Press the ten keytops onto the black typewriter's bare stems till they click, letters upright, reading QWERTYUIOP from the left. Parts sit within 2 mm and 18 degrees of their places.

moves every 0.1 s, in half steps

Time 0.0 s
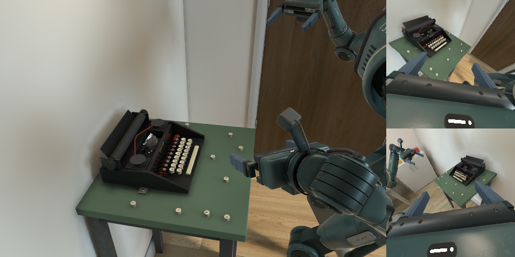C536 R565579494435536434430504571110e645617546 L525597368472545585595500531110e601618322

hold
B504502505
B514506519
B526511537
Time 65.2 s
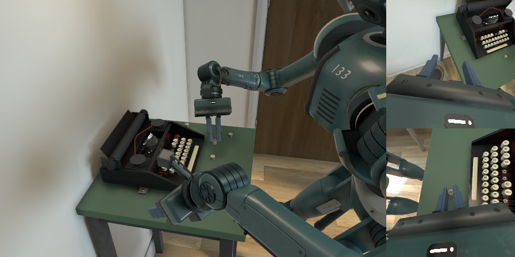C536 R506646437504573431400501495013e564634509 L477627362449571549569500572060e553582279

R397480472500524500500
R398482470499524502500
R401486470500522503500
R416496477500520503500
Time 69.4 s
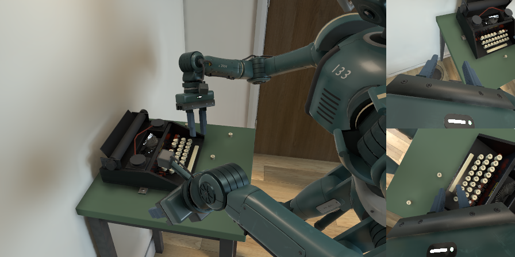C536 R499645445509591460420483442027e550621508 L477627362449571549569500572060e553582279

R584516564526410506500e509426563
R584516564524408501500e508418557
R584516564519408495500e508424545
R581516559514410488500e507434533
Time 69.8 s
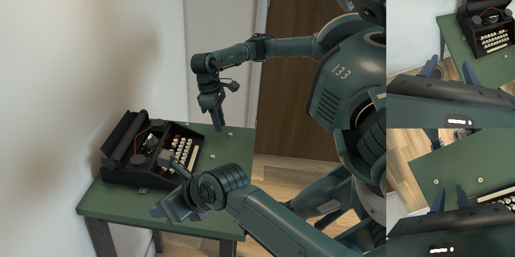C536 R517648458527596489476496403027e552605520 L477627362449571549569500572060e553582279

R562520547510426487500e502450520
R542520534506448489500e501474508
R520512516503472492500e499490502
R506504505
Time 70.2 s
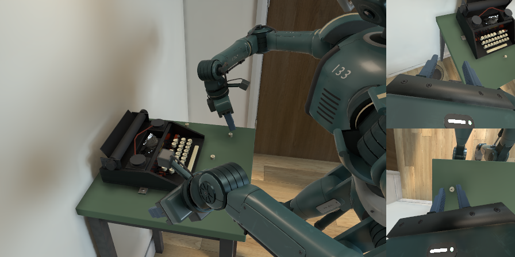C536 R525651464534594503509500400027e552598522 L477627362449571549569500572060e553582279

hold
hold
hold
R500518500500498500500
R500536500500494500500
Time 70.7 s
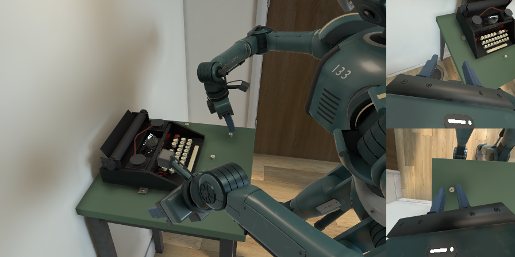C536 R525654464535594504510500401027e552599522 L477627362449571549569500572060e553582279

R501538498500494500500
R500532500
R500522500500498500500
R500514500
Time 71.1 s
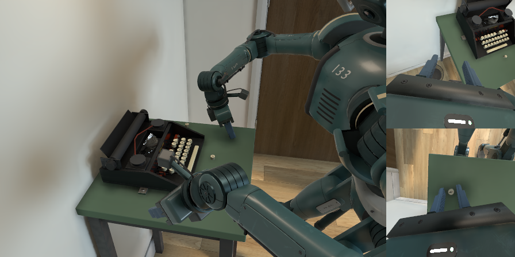C536 R525660464534594504513500401027e552602521 L477627362449571549569500572060e553582279

hold
hold
R500500500500500500473
hold
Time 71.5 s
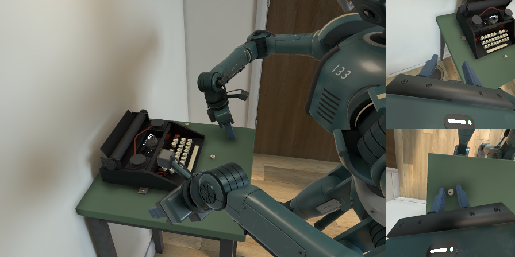C536 R525660464535594504513500401022e552602521 L477627362449571549569500572060e553582279

hold
hold
hold
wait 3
R485476490502522507500
